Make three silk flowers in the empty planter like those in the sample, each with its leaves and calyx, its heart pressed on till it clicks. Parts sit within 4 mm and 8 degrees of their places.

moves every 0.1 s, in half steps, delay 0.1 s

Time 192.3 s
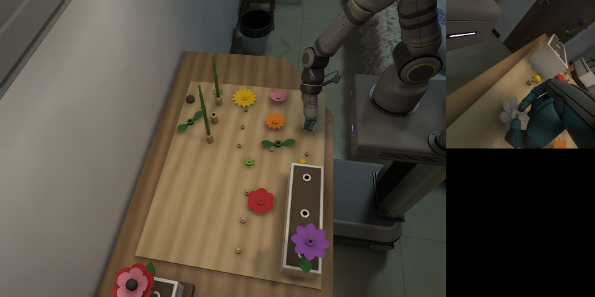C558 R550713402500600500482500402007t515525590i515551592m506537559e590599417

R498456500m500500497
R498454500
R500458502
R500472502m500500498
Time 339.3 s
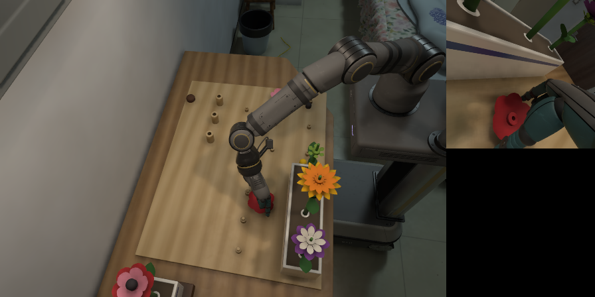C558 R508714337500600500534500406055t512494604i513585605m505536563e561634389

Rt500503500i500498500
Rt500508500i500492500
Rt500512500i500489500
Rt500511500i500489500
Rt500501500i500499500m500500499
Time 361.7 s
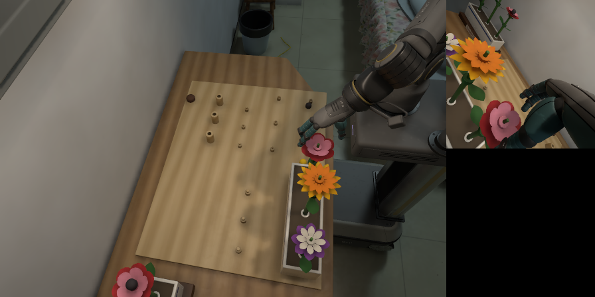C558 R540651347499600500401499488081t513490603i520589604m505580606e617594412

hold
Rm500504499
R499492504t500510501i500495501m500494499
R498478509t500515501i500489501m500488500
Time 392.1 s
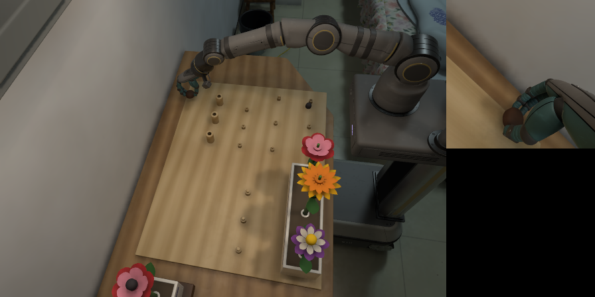C558 R450706439500600501403500523025t513519605i520557605m505557606e553646429

hold
hold
hold
R504486493
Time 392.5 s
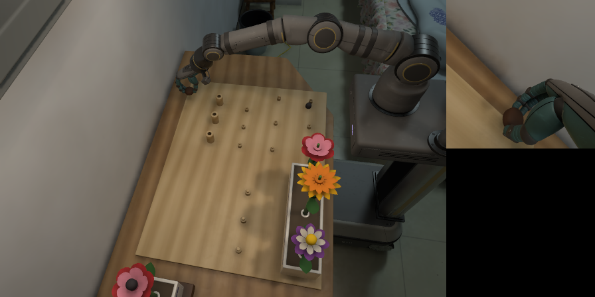C558 R450705439500600501403500523025t513519605i520557605m505557606e554645429

R510472481
R522452455500498502500
R535438432500496500500
R549428407500494500500
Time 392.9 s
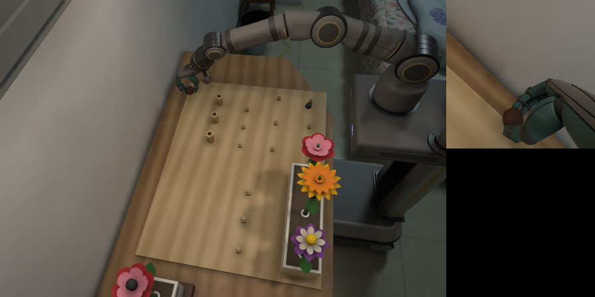C558 R453699433500600501402499522025t513519605i520557605m505557606e556636427

R557424397500494500500
R562426392500492500500
R566426391500492500500
R568428390500492500500
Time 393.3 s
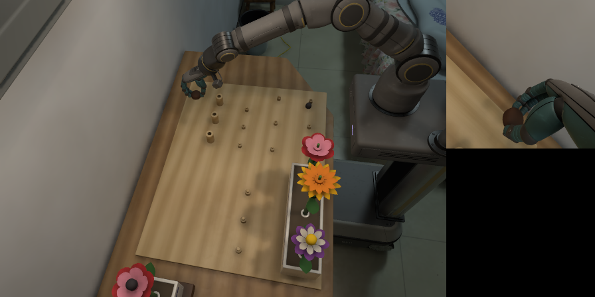C558 R464685413499600501402499518025t513519605i520557605m505557606e564619420

R570430392500492500500
R570430392500492500500
R572432391500490500500
R572432393502490500500
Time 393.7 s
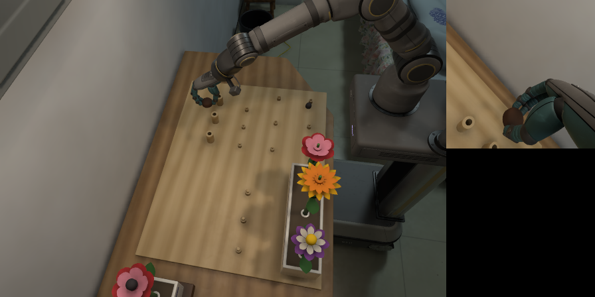C558 R473675397498600501401498514025t513519605i520557605m505557606e574608414

R575432395502490500500
R575432395500492500500
R577434394500492500500
R579434396500490500500t499508498m501496498
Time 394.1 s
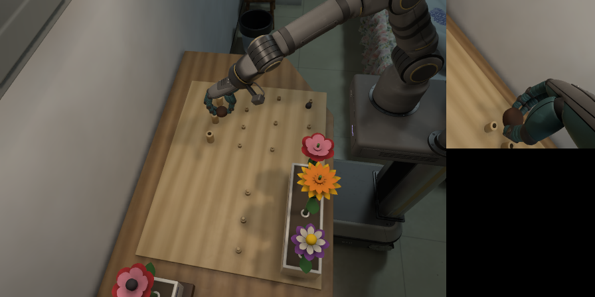C558 R487662376498600502400497508025t513519605i520557605m505557606e584602409

R580434398502490500500
R582434399500490500500
R582436399500490500500
R584436399500490500500
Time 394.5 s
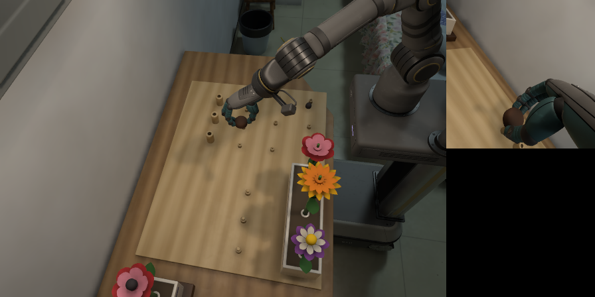C558 R500651359497600502400497502025t512519604i520557605m506557605e591599405

R586438400500492500500
R589438402500492500500
R589440404500492500500
R589440404500492500500
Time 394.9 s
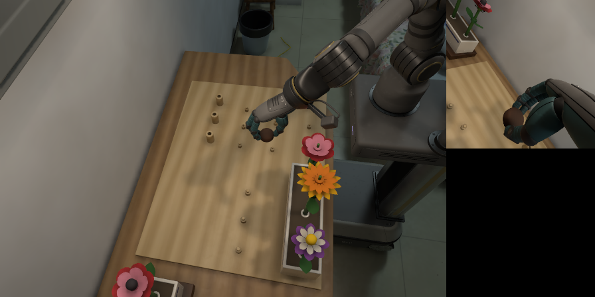C558 R513642343496600502400497498025t512519604i520557605m506557605e596598402

R592444405500492500500
R592450407500494500500
R590458414500494500500t501507499
R572476433
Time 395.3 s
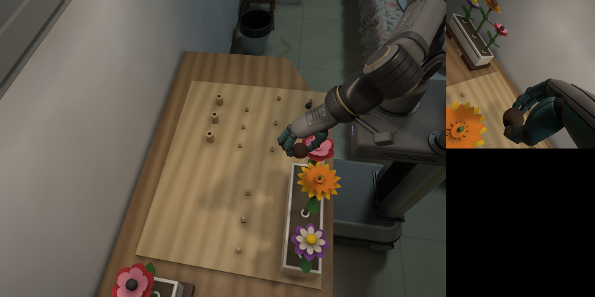C558 R528634327496600502400496494025t512519604i520557605m506557605e596599397

R552494454
R527516477
R513526493
R502524500500498500500
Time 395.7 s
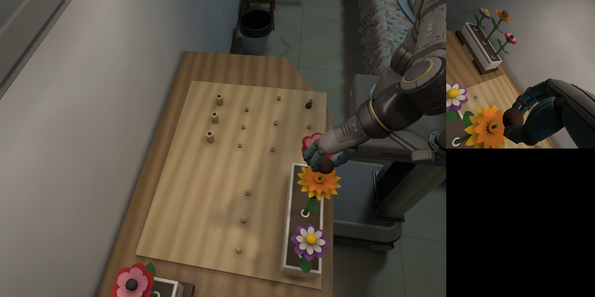C558 R535635321496600503400496493025t512519604i520557605m506557605e597600394

hold
R499504502
Rt502508499
hold
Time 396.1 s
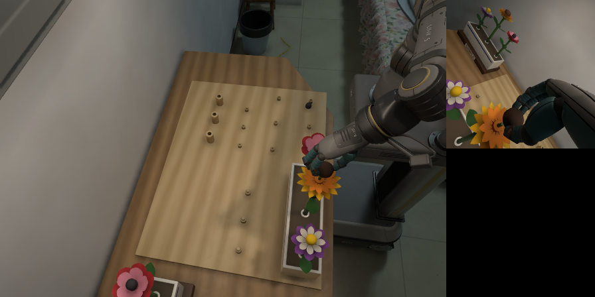C558 R535637320496600503400496492025t513519604i520557605m506557605e597599395

hold
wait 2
R497498505
hold
hold
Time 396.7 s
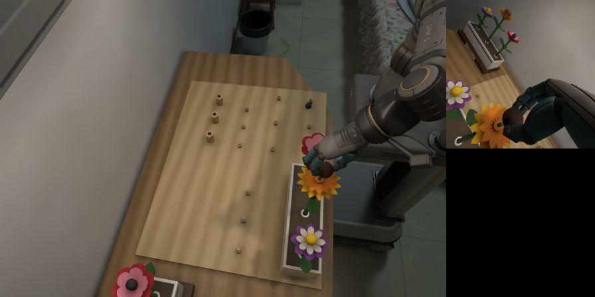C558 R535637321496600503400496492025t513519605i520557605m506557605e597599395

hold
R499500504
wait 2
R499512504498500499500
R499524504497502495500
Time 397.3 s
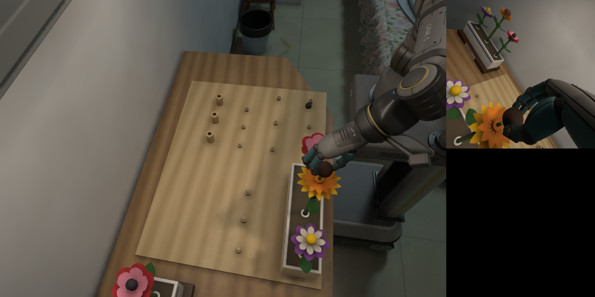C558 R535638321497600502400497492025t513519605i520557605m506557605e597599395

R499532504
R499532504
R499528502
R499524502
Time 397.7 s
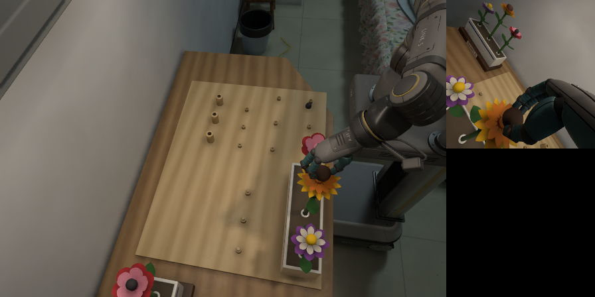C558 R535643321498600501400499493025t513519605i520557605m506557605e597599395

R499516502t499508498m499496499
hold
hold
hold
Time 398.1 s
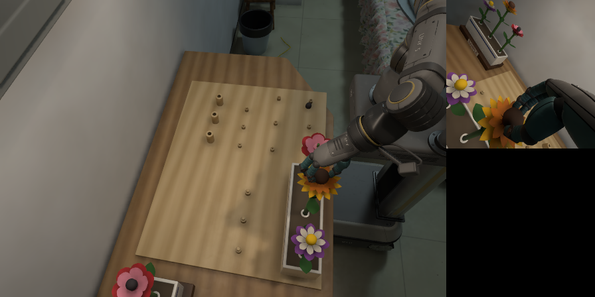C558 R535645321498600501400499493025t512519604i520557605m505557605e597599395

hold
R499502502t501506499i500497499m500497499
Rt500502500i500499500m500499500
Rt500499500i500501500m500501500
Rt500499500
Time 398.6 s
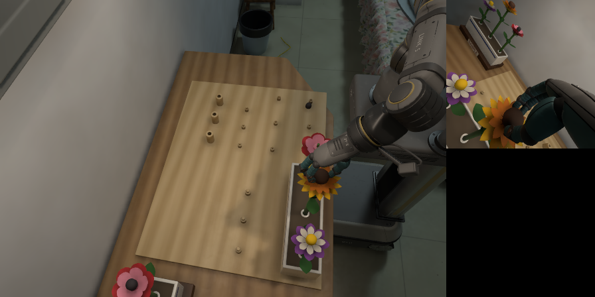C558 R535645321498600501400499493027t512518605i520558605m505558606e597599395

Rt500498500i500502500m500502500
R501498504t500498500i500503500m500503500
Rt500495500i500506500m500506500
Rt500497500
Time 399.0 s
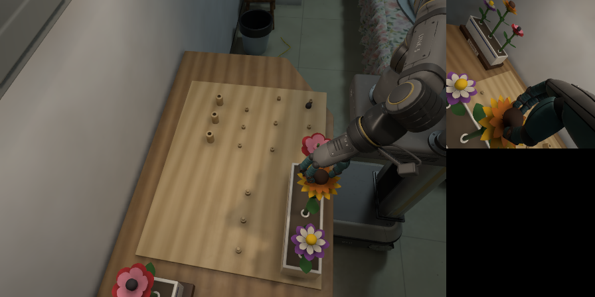C558 R535645321498600501400499493031t512516604i520560605m505560606e597599396

Rt501498500
hold
R499498502
R499490502
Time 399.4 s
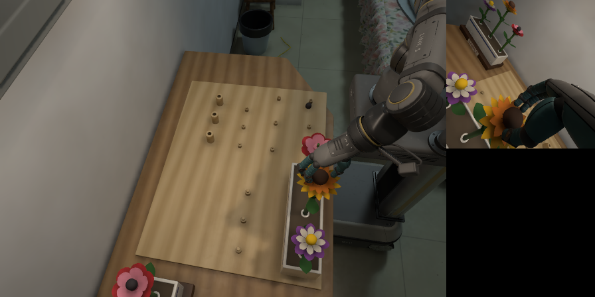C558 R535645321498600501400499493038t513514604i520564605m505565606e597599396

R499482502498500499500
R499474504
R499472504
R501480504500500498500
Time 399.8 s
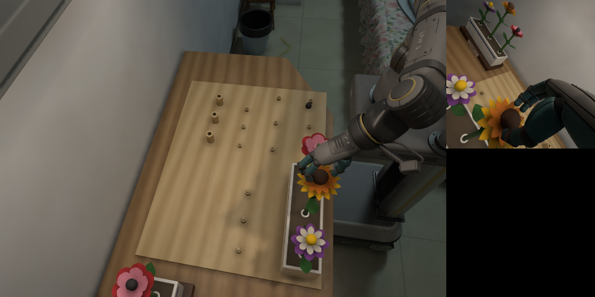C558 R535642321499600500400499493038t513514604i520564605m505565606e597599396

hold
hold
R499498502t500504500i500497500m500497500
Rt500509500i500491500m500491500
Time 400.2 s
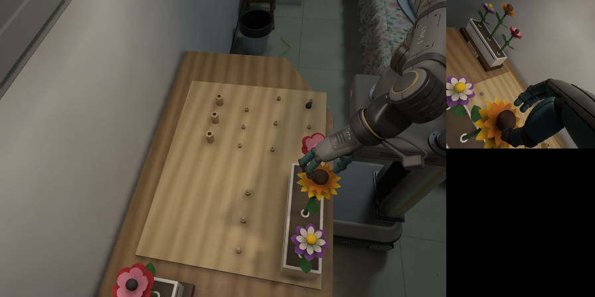C558 R535640321500600500400500493037t513514604i520564605m505564606e597599396

Rt500513500i500488500m500487500
Rt500502500i500499500m500499500
Rt500506499i499497499m500497499
Rt500502500i500496500m500496500
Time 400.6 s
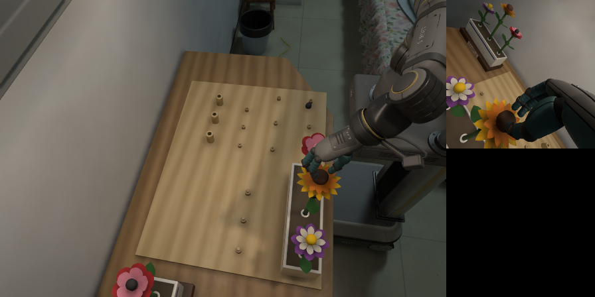C558 R535640321500600500400500493020t513524604i520556605m505556605e597599396

Rt500504500i500495500
Rt500503500i500496500m500496500
Rt500504499m500498499
Rt500501500
R499500502t500502499i500499499m500498499
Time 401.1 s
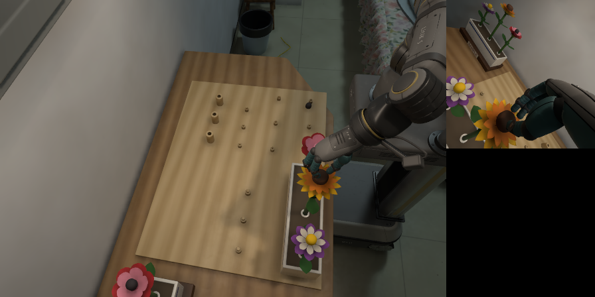C558 R535640321500600500400500493010t513528604i520551605m505550605e597599396

R499508502t500505499i500497499m500497499
R499516502
R499522504
R499524504t500496501i500502501m500503501
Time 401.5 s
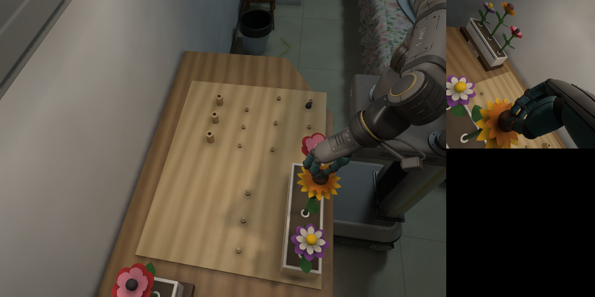C558 R535642321500600500400500493003t513532603i520548604m505547604e597599396

R499528504
R499532502t500494502i500503501m501505502
R498532500m501505503
Rt499493502i501504501m501506503
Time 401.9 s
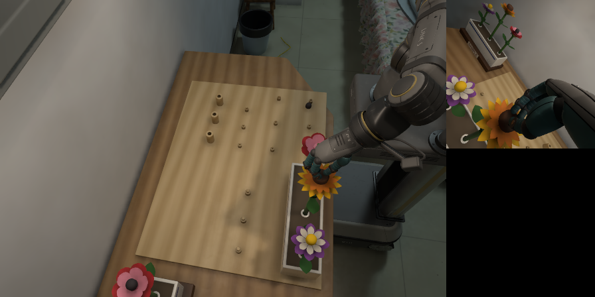C558 R535643321499600499400498493004t513532603i520549604m505548603e597599396

R496532501t499492502
Rt499491503i501504502m500506504
Rt499490503i501505502m500507504
Rt499489503
Rt499488503i500504501m501508504
Rt499487503i500499500m501509505
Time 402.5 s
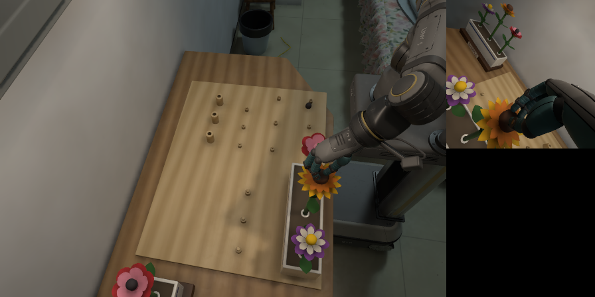C558 R535642321499600499400499493006t513532603i521554606m505548604e597599396

R496526499t499486503i499498499m501510505
R496518499t499485503i500497499
R496508499t499486502m500511505
R500496500t500493501m501514507
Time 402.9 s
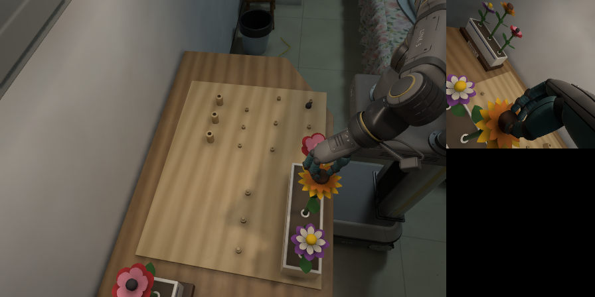C558 R535643321499600500400499493019t512518606i520551605m505548603e597599396

R500492502t500497499i500505500m500520506
Rt501498499i500511500m500526504
Rt501497498i500513500m499526500
Rm500510498
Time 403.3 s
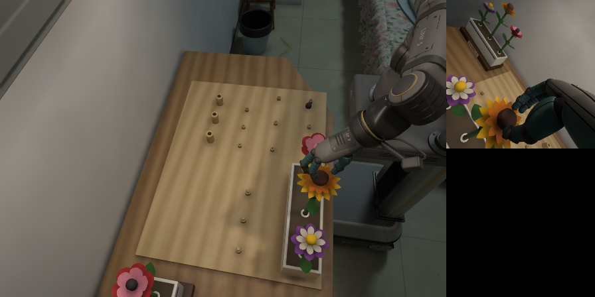C558 R535642321500600500400500493038t513516605i520560605m505573608e597599396

Rm500494498
Rm500489498
R499502502
R499508502m500496499
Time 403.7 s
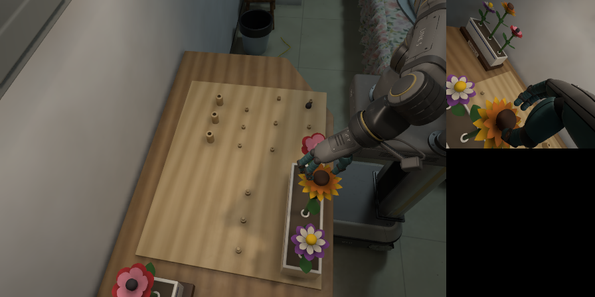C558 R535642321500600500400500493039t513514604i520565605m505566605e597599396

R499514502
R499516502
R499514502
hold
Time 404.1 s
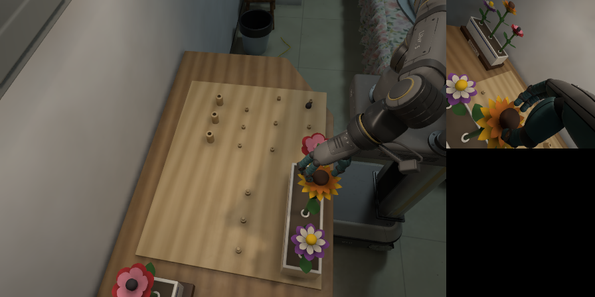C558 R535644321500600500400500493038t513514604i520565605m505565605e597599396

hold
hold
Rt500504500i500495500m500495500
hold
Rt500504500i500495500m500495500
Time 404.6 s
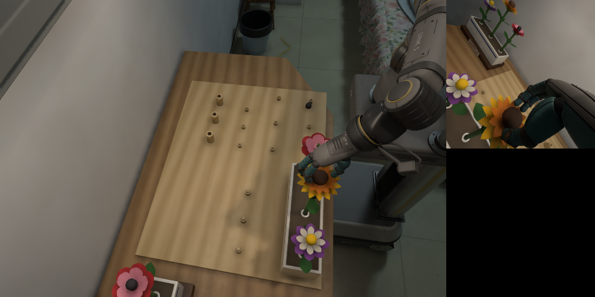C558 R535645321500600500400500493035t513515604i520562605m505563605e597599396

Rt500504500i500495500m500495500
Ri500495500m500495500
Rt500501500i500494500m500495500
Ri499499500m501500500
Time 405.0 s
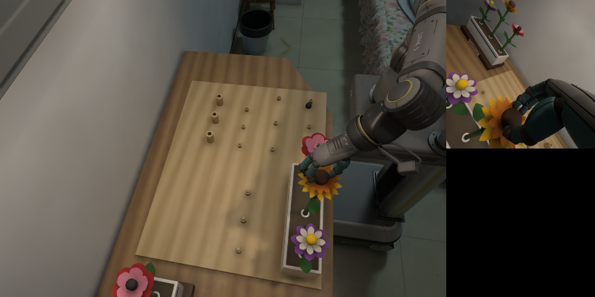C558 R535645321500600500400500493027t513518604i521557606m505557605e597599396

Rt500506499i499498499m500499499
Rt500509499i499498499
Ri499496499m500497499
R499498502t501507499
R499494502
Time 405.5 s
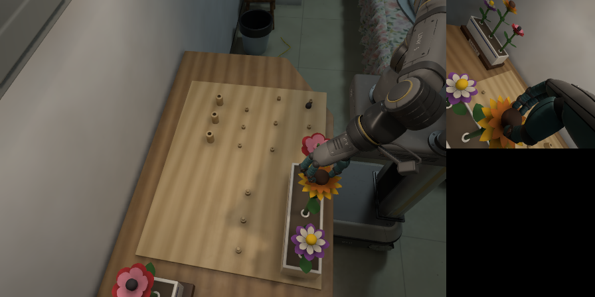C558 R535645321500600500400500493025t513519604i520557605m506557605e597599396

R499492502
hold
hold
hold
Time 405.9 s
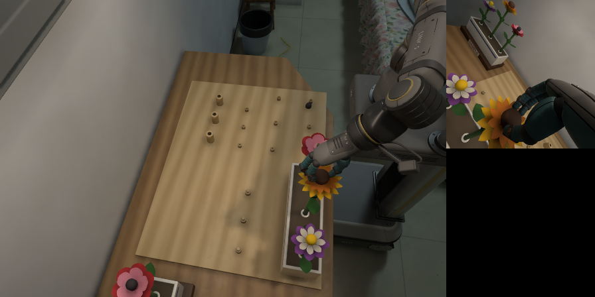C558 R535644321500600500400500493025t513519604i520557606m506557605e597599396

hold
R500502502
R500506502t500505499i500497499
Rt500502500i500499500m500499500
R499504504t500499500i500501500m500501500
Rt500499500i500502500m500502500
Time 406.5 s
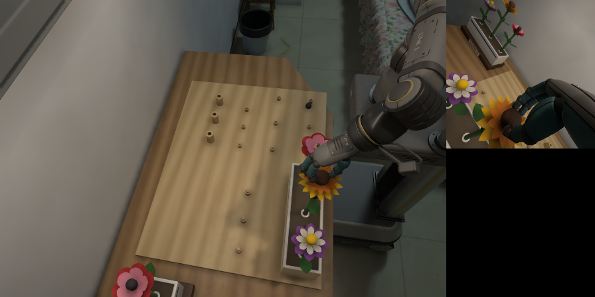C558 R535645321500600500400500493026t513518605i520557606m506557605e597599396

Rt500498500i500502500m500502500
R499500502t500498500i500503500m500503500
Rt500495500i500506500m500506500
Rt500497500
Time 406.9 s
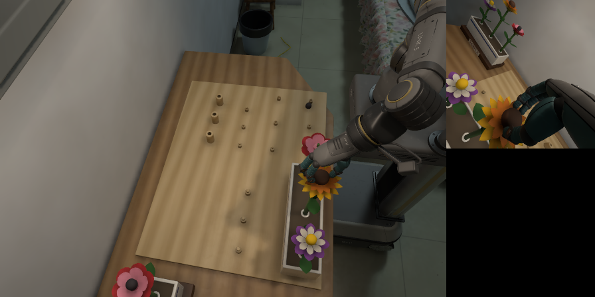C558 R535645321500600500400500493031t513516605i520560606m506560605e597599396

hold
hold
hold
hold
R499488502
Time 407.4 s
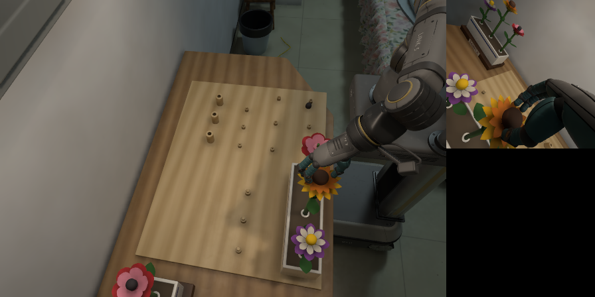C558 R535645321500600500400500493038t513514605i520565606m506564605e597599396

R499474502
R499452502
R499436504
R501438504
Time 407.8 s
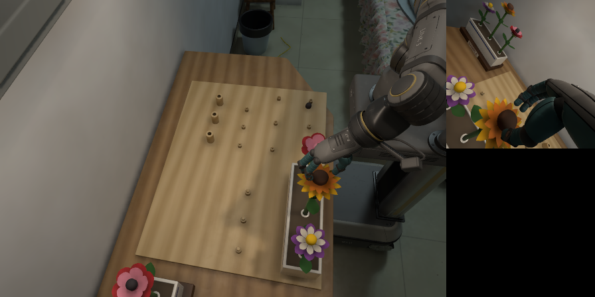C558 R535639321500600500400500493038t513514605i520565606m506564605e597599395

R501450504
R500472502
R499486502
hold
